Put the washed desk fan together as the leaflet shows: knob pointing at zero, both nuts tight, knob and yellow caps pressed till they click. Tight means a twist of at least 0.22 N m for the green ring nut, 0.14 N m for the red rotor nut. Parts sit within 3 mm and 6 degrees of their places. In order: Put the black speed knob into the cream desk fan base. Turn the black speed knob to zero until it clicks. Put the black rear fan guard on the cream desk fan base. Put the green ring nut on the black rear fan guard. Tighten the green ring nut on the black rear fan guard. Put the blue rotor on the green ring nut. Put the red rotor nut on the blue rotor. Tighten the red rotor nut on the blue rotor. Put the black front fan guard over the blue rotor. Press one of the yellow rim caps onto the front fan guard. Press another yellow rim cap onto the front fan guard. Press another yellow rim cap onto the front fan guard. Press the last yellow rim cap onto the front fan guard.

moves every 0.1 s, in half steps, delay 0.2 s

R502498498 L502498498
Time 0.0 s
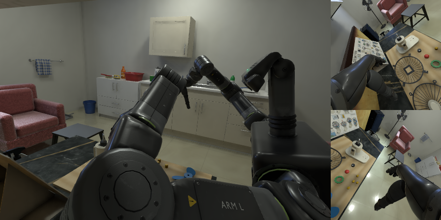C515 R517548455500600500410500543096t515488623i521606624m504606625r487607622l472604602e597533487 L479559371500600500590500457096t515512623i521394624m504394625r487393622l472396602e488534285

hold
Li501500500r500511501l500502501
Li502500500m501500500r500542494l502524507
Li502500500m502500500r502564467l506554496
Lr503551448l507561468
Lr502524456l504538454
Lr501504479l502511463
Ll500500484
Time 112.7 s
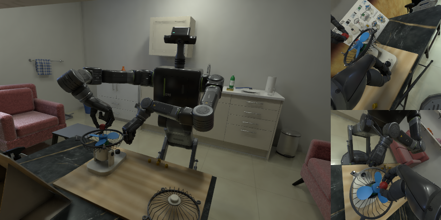C515 R434569428500600500593500538020t515529624i523563625m506563625r490542556l478542551e402522490 L458604460499600500581500559000t515459624i524450625m506450625r491459561l479460555e546556432

R502520502504500498500e504506494
R502524502504500496500
R502520502
R502514502
R502508502
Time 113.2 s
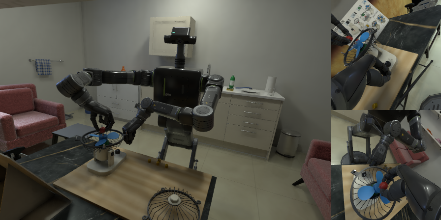C515 R434574428502600502593497538020t515528624i523563625m506562625r490543556l478542551e403524489 L458604460499600500581500559000t515459624i524450625m506450625r491459561l479460555e546556432

R502506502
R502504502
hold
hold
Rt501514496m500491496 L502498500498500502500
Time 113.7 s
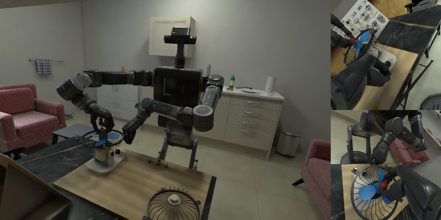C515 R434576428502600502593497538020t515528624i523563625m506562625r490543556l478542551e403525489 L458604460499600500581500559000t515459624i524450625m506450625r491459561l479460555e546556432

R504502502 L504500498493500509500
R504504502500506500500 L503502492487498519500
R504502502500528500500 L505506480474498536500
R502500502500556500500 L502510472463500551500
R502500502500584500500e457494573 L500516464456500561500e555552508
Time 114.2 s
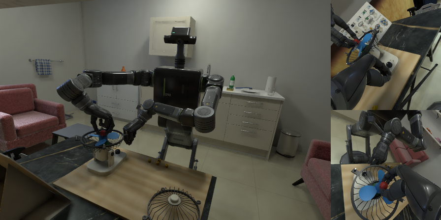C515 R434577428503600502594497535019t515528624i523563625m506562625r490543556l478542551e402526490 L458604459491599494580511559000t515459624i524450625m506450625r491459561l479460555e548557432

R502500502500604500500 L491518458454500563500e549556519
R502500502500614500500 L477522453460500557500e528552524
R502500500500612500500 L465528450467502544500
R504500500500600500500e479474570 L469526462478502528500
R504500500498586500500 L483520479489500515500
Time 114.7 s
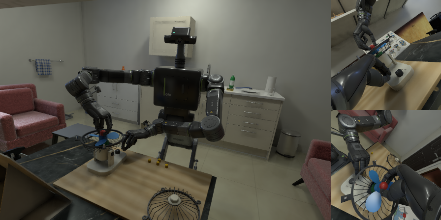C515 R434577428503600500590498456019t515528624i523563625m506562625r490543556l478542551e393524508 L453608447447575461560566545000t515459624i524450625m506450625r491459561l479460555e559569435

R504500500498578500500 L491516491
R504500502500574500500 L496514494
R504500502500574500500 L500512496
R504500500500574500500e500502500 L502512500
R504500500500578500500 L502512500500500500500t501492497i499505498m499504498
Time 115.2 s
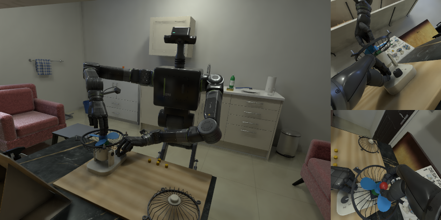C515 R435577428502600498537498407019t514528624i523563625m506562625r490543556l478542551e390518519 L448613442440567456554574540000t515458624i524450625m506450625r491459561l479460555e558574439

R502500500500584500500t504514496 Lt501489496i498508497m499507496r499499498l500499498
R502500498500592500500 Lr499500497
R502500498500602502500 Lr500499497l500499498
R504500498500610502500e540490401 Lr500499497l500499498
R504500498500616502500 Lt502492496i498507497m499506497l500499498
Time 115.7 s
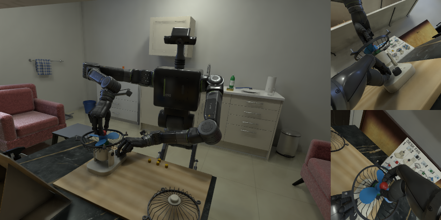C515 R434577428501600497466498406019t514528624i523563625m506562625r490543556l478542551e391518514 L448614443439566456554575539000t515454623i524449626m506449625r490459559l478459553e558576439

R502500498502618502500e559496392 Lr500499498
R502500498502620502500e567488397
R504500500504620502500e576460407 Lt502493496
R502500500504618502500e581440419 Lt501501499i499502499m500502499r499499498l500499499
R502500500502618502500e582436433 Lt501503500i499501500m501500500r499500500l501500500e498500500
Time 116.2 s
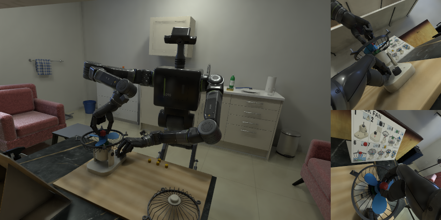C515 R434577428498600497402498480019t515528624i523563625m506562625r490543556l478542551e403516490 L448614442439566456554575539000t515454622i525449625m505450625r490457556l478458551e558575439

R502500500502618502500e577454445 Lt501501500i499502499m500501499r500501503l501501502
R502498500502612502500e559482456 Lt501495498i498505498m500504498
R502498500502574500500 Lt501493497i498507497m499506497r500500501l500501501
Lr500499499l500500499
Lt500501501i500503500m500501500r500499498l500499498
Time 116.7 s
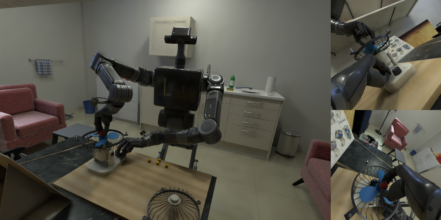C515 R434577428496600501429497570019t515528624i523563625m506562625r490543556l478542551e421504475 L448614442439566456553575540000t516454621i524449625m505450625r490458558l478459553e558575439

R502498500 Lt501498499i499504499m500502499l500499499
Lt501500500i499503499m501501499
Rt501507499i500497499m500495498 Lt501495498i498506498m500504498
Rt500499500i500499500m500499500 Lt501494498m500505498
R502498500500498500500i500501500m500501500
R502500500500496500500t500499500i500502500m500502500 Lm500504498
R502500500500490500500t500498500i500503500m500502500 Lt501495497
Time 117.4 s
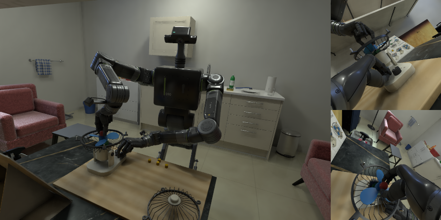C515 R434577428497600501433497574021t515527624i523564625m506563625r490543556l478542551e422505474 L448614442440567456554575540000t516454621i525450626m505451625r490457556l478458551e558575440

R502498502500480500500t500497500i500503500m500502500 Li498505498
R500496502500456498500t500497500i500503500m500503500e493480512
R502496502500424498500 Lt501495498i498506498m500505498
R502496502500402498500i500502500 Lt500500501i498505499m501503500
R502494502500392498500m500502500r500498503l500500503e459472549 Lt500501501r500501502l501501502
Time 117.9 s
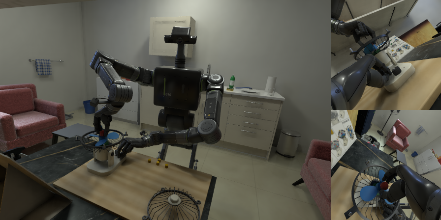C515 R434578428498600500418498557028t515524624i523568625m506567625r490543556l478542551e421503475 L448615442439567456554575540000t516454620i525450626m504451624r490457556l478458551e558575440

R502496502500392498500r500498506l500499504 Lt500500501r500501503
R502498502500392498500r500499504l501498506e448482566 Lt500498500i498502499m500501498l501501502
R502498502502394498500r500500502l501499503e435510574 Lt500496500i498503499m500502498
R502496502502392500500r500500502 Lt501495499i498504498m500503497r500500499
R502498502500394500500l500500502 Lt501494499i498505498l500500499
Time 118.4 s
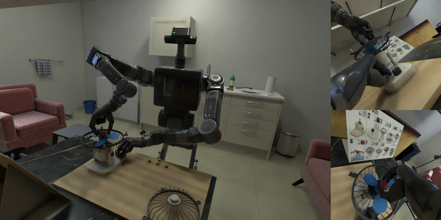C515 R434577428500600499406500466031t515524624i523569625m506569625r490541561l478540556e411497487 L448614442439566456554575539000t515455622i524450625m505451625r490458559l479459553e558575439

R502498500500392498500r500500502e438536594 Lt501494498i497507497m500505497
R500498500500394498500r500500502 Lt501493498m500506497r500499498l500499499
R500496500498402500500r500500502 Lt500502500i499504498m500502499r500499497l500499498
R500498500498410500500r500500502l501499501 Lt500504501i500503499m500501500r500499499l500500499
R500498500500420498500r500500502 Li500503499r500501501l501501501
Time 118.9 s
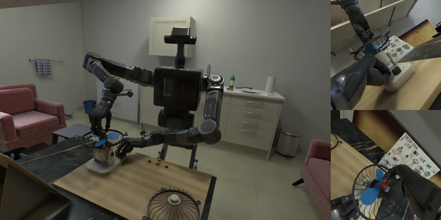C515 R435577428500600501472501404031t515524624i523569625m506570625r490541564l478540558e395505509 L448615442440567456554575539000t515452622i524448626m505450625r490458557l478459552e558575439

R500498500500426498500 Lt499504501m500501500r500501503l501501503
R500496498500430498500 Lt500501500i499504499m500502499r500501503
R500498498500430498500e488548505 Lt500496498i498506498m499504497l500500501
R500498498500428500500e490566495 Lt501494497i498507497m499505497r499499499l500499499e496500502
R500500500500424500500e495572484 Lt500498499i498505498m500503498r499499497l500499498
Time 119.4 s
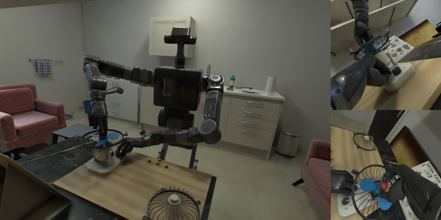C515 R435577428500600500539500408031t515524624i523569625m506570625r490540566l479539559e392509517 L448614442440567456554575539000t516453621i525448626m505450626r490458559l479459554e558575439

R502498500500414500500 Lt499505501i499503499m501501500
R502500502500404500500 Lt500502501i498505499m501503500r500501500
R502496500498396500500 Lt500501501i498504499m500502499r500501502l501501501
R502498500500390500500 Lt500499500i498504498m500503498
R504498500500390500500 Lt500497500i498505498r500500501
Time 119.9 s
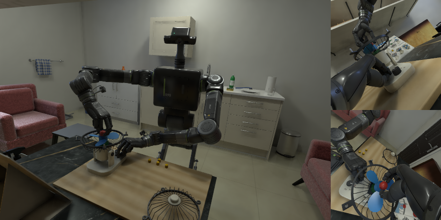C515 R434577428500600500591500459031t515524624i523569625m506570625r490540566l479539559e392522510 L448614442440567456554575539000t516454621i525449626m505451625r490458558l478459552e558575439

R504498500500394500500e552502410 Lt500496499m500504498r500499499
R502498500500430500500 Lt501495499i497507497m501505497l500499499
R502498502500470502500 Lt501494498r500499498
R500500504 Lt500501501i498504499m500502499r500499497l500499498
Li498508498m499504499r500500499l500500499
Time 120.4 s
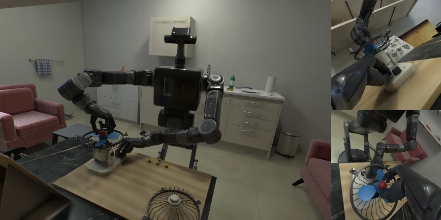C515 R435577427501600500594499535031t515524624i523569625m506570625r490540566l479539559e402525491 L448615442440567456554575540000t516452622i525449626m506451625r490458558l479459553e558575439

Lt499500500i498506498m499503498r500501501l500501501
Lt500499500m500504498r500501502
Rt500502500i500498500m500498500 Lt500497499i498506497m500504497
Rt500505500i500495500m500495500 Li498507497
R502498500500502500500i500495500m500495500 Lt501495498i498508497m500505497r500499499l501499500
Rt500504500i500495500m500495500 Lt501495498i497508497l501499499
R502498502500504500500t500499500i500499500m500495500 Lt500496498i497507497r500499498l500499498
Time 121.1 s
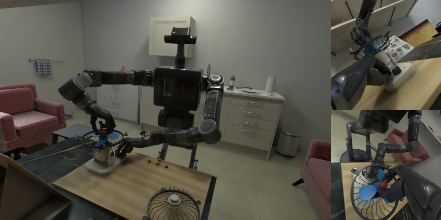C515 R434577428500600500593500536027t515525624i523567626m506568625r490540566l479539559e402525490 L448615442440567456554575540000t516452622i525448626m506450625r490458558l478459553e558575439

Rm500495500 Lt500501500i498508497m500505498l500500499
R502498502500504502500t500503499i500497499m500499499 Lr500500501l500501501
R502498500500504502500t501509498i499495499m500497498r500500499l500500499 Li498508498r500501502l501501502
R500498500500508500500t501512497i499494498m500496497r500500497l500500497 Lt499499500i497504498m499503498r500501503l501501502
R500496502500528500500t501510498m500495498l501500497 Lt499498500i497505498r500501501
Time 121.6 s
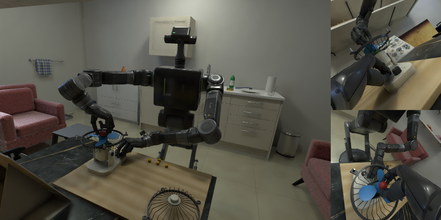C515 R435577428500600500594500534022t515526624i524565626m506562626r490540566l479539559e402525491 L448614442440567456554575540000t516453622i526449626m507451625r490457557l478459552e558575439

R502496502500554500500i499493498r500500497 Lt500497499
R502496502500582500500t501510498m500494498r500500497l501501498e460494569 Lt500496498i497507497m499504497r500499499l500499499
R502498502500602500500t502511497i499493498l500500498 Lt500495498i497508497m500505497r500499498
R502496502498610500500t502513497i499493498m499494498r500500497l500500498 Lt500498500i497509497m500506498
R502496500498610500500l500500498e469474584 Lt500501501i498508498m500505499r499500500
